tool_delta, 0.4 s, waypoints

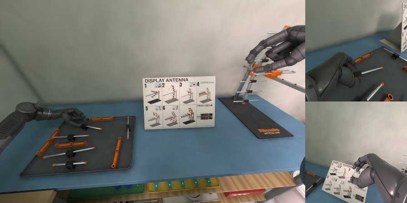R 282 93 305, -60 72 35, -5 -47 88, 24, tips 15 28 124, 24 66 125, 6 66 125, -10 40 66, -22 39 59. L -422 457 447, 63 76 -15, -23 0 -97, 18, tips 15 -24 125, 15 -70 125, 6 -44 75, -10 -40 66, -21 -39 60. Base. Head 9 29. Camera 516, -1 58 81, 100 2 0

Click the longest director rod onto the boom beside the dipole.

R500500499500500500501t500500500i500499500m500500500r500500499l500500500 L485499518500500499489t500492500i500507500m501500500r500500500l500500499 B500500500 E500500
